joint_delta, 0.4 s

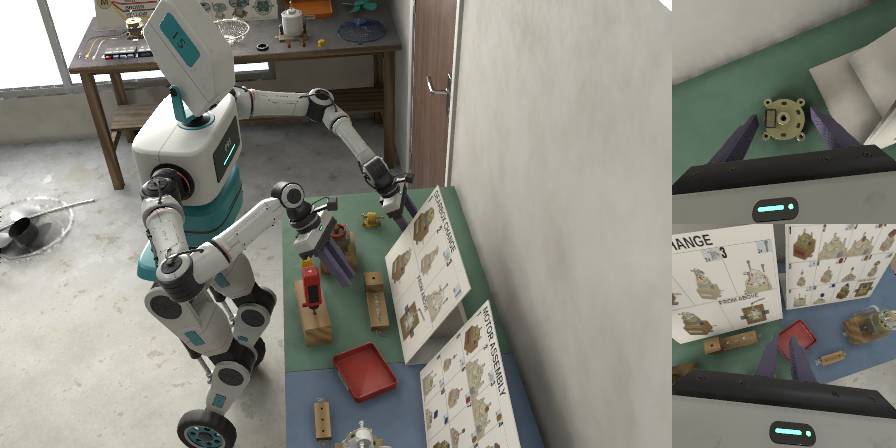R joints 92 64 -75 116 -109 88 59, 526 -314 278, 51 -8 -85, -16 -99 0, 20. L joints 76 31 -97 76 -125 55 60, 654 185 28, 50 0 -87, 0 -100 0, 98. Torso joints 349. Base. Camera 777 -1526 1456, -17 76 -63, 98 18 -4

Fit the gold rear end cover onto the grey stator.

L494495499489497493498500 B500500500
